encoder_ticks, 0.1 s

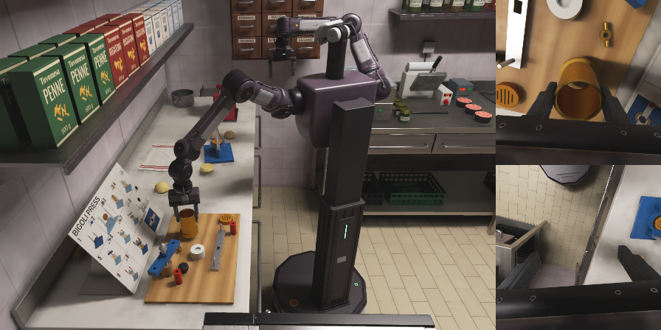R joints 149 -9 -118 72 -77 67 164, 438 76 430, 0 0 -100, 0 100 0, 110. L joints 42 137 -121 87 -23 36 43, -120 683 104, -1 0 -100, 16 99 0, 59. Torso joints 828. Base. Camera -1226 774 973, 82 -25 -51, -30 -95 -2
3747,1942,701,2871,1177,2809,3914,110,2525,3611,671,3038,1787,2454,2542,59,828,0,0,2048

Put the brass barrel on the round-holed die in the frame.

3746,1945,700,2872,1177,2808,3913,110,2476,3643,741,3073,1763,2471,2558,49,829,0,0,2048
